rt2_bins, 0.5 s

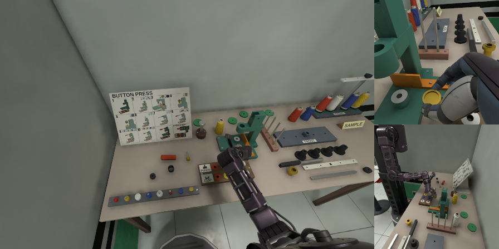R 492 -319 90, 70 -13 -70, -18 -98 0, 12, tips 13 22 104, 13 55 105, 6 38 53, -9 35 47, -18 35 43. Base. Camera 128 -13 700, 66 -9 -74, -14 -99 0

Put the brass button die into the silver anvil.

0 176 111 115 128 128 116 255 128 128 128 128 128 128 128 128 128 128 128 128 128 128 128 128 128 128
